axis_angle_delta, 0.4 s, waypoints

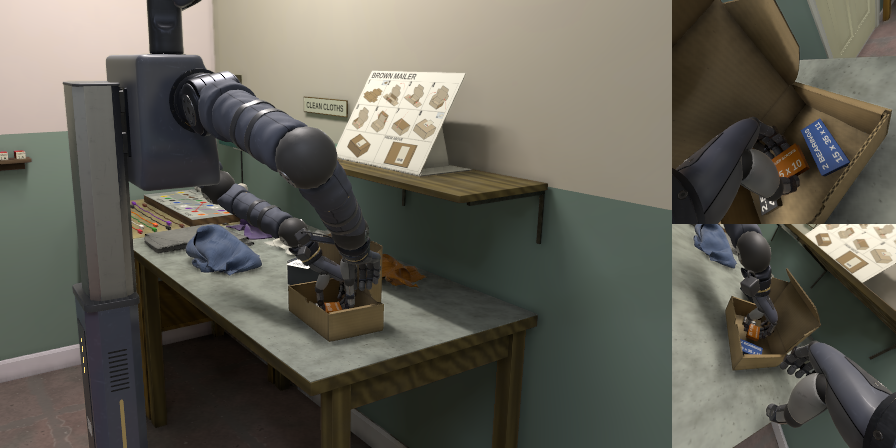R 361 -263 153, 12 13 -98, 66 73 17, 55, tips 15 11 125, 21 82 125, 4 82 125, -12 82 122, -27 84 109. L 433 -54 37, -1 0 -100, -92 39 1, 36, tips 15 -18 125, 21 -69 125, 4 -69 125, -12 -69 122, -27 -66 110. Base. Camera -382 -1458 651, 49 84 -24, 86 -50 0

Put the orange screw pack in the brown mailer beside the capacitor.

right position: 0.0 0.0 0.0; gripper: 5.5; thumb: 0.0 -0.1 0.0; index: 0.0 0.0 0.0; middle: 0.0 0.0 0.0; ring: 0.0 0.0 0.0; little: 0.0 0.0 0.0
left position: 0.0 0.0 -1.8; rotation: -0.41 -0.90 0.14 0.2; gripper: 2.2; thumb: -0.1 -1.4 -0.2; index: 0.0 0.8 -0.2; middle: 0.0 0.3 -0.1; ring: 0.0 0.3 -0.1; little: 0.0 0.0 0.0
base: 0.0 0.0 0.0
